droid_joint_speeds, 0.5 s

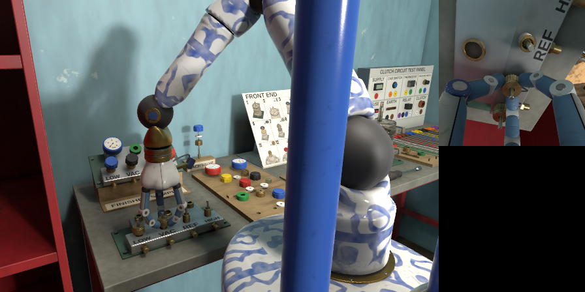R joints -4 35 44 121 -39 39 -104, 354 251 37, 0 0 -100, -100 3 0, 20, tips 0 -19 146, 16 9 146, -15 9 146. Torso joints 514. Base. Camera -306 328 407, 91 -30 -29, -31 -95 -1

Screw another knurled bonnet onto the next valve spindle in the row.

[-0.43, -0.15, -0.52, -0.01, 0.49, -0.13, 1.81, 0.96, 0.000, 0.000, 0.000, 0.000, 0.000, 0.000, 0.000, 0.000, 0.000, 0.000, 0.000, 0.000, 0.000]
